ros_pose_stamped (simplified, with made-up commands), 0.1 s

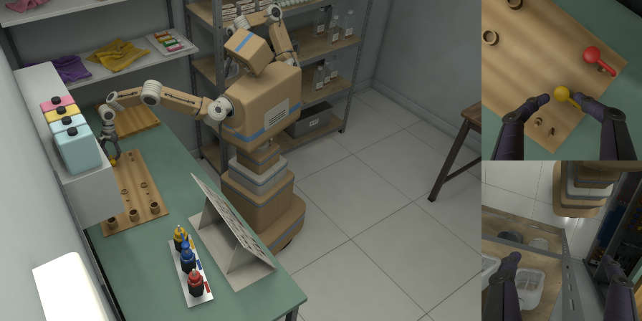R 314 -146 238, 0 0 -100, 0 100 0, 126, tips 0 -74 146, 0 74 147. L 391 664 75, -7 20 -98, 94 33 0, 38, tips 0 27 146, 0 -27 147. Base. Camera -1084 1292 1400, 50 -53 -68, -73 -68 -1
right_pose: {position: {x: 0.3141, y: -0.1459, z: 0.2382}, orientation: {x: 0.000, y: -1.000, z: 0.001, w: 0.001}}
right_gripper: {position: 0.1261}
right_thumb: {thumb_x: 0.0000, thumb_y: -0.0744, thumb_z: 0.1461}
right_index: {index_x: 0.0000, index_y: 0.0737, index_z: 0.1467}
left_pose: {position: {x: 0.3915, y: 0.6638, z: 0.0748}, orientation: {x: -0.576, y: -0.811, z: -0.061, w: 0.087}}
left_gripper: {position: 0.0378}
left_thumb: {thumb_x: 0.0000, thumb_y: 0.0275, thumb_z: 0.1461}
left_index: {index_x: 0.0000, index_y: -0.0269, index_z: 0.1467}
base: {forward: 0.0000, left: 0.0000, turn_left: 0.000}

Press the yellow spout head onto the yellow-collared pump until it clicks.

right_pose: {position: {x: 0.3140, y: -0.1458, z: 0.2382}, orientation: {x: 0.000, y: -1.000, z: 0.001, w: 0.001}}
right_index: {index_x: 0.0000, index_y: 0.0736, index_z: 0.1468}
left_pose: {position: {x: 0.3915, y: 0.6634, z: 0.0575}, orientation: {x: -0.576, y: -0.811, z: -0.061, w: 0.087}}
left_gripper: {position: 0.0355}
left_thumb: {thumb_x: 0.0000, thumb_y: 0.0251, thumb_z: 0.1462}
left_index: {index_x: 0.0000, index_y: -0.0245, index_z: 0.1468}
base: {forward: 0.0002, left: -0.0002, turn_left: 0.000}
